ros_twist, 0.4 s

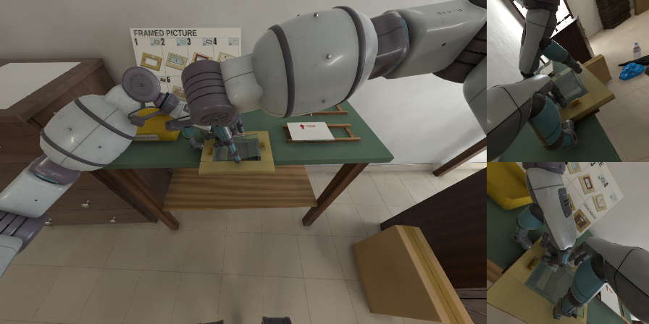R 640 -1 52, -1 -26 -96, 100 -3 0, 108, tips 21 -6 154, 30 122 155, 5 123 154. L 664 92 11, 0 -13 -99, 3 99 -13, 18, tips 24 -31 133, 26 -84 134, 9 -54 87. Base. Camera 257 -4 414, 64 -3 -77, -5 -100 0

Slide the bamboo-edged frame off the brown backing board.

right_twist: {linear: {x: 0.000, y: -0.167, z: 0.074}, angular: {x: 0.00, y: 0.00, z: 0.00}}
right_gripper: {position: 0.108}
right_thumb: {thumb_x: 0.002, thumb_y: -0.002, thumb_z: 0.000}
right_index: {index_x: 0.000, index_y: 0.000, index_z: 0.000}
right_middle: {middle_x: 0.000, middle_y: 0.000, middle_z: 0.000}
left_twist: {linear: {x: -0.002, y: -0.008, z: 0.016}, angular: {x: 0.10, y: 0.00, z: 0.00}}
left_gripper: {position: 0.003}
left_thumb: {thumb_x: 0.000, thumb_y: -0.002, thumb_z: 0.001}
left_index: {index_x: 0.000, index_y: 0.000, index_z: 0.000}
left_middle: {middle_x: 0.000, middle_y: 0.000, middle_z: -0.011}
cmd_vel: {linear: {x: 0.000, y: 0.000}, angular: {z: 0.000}}
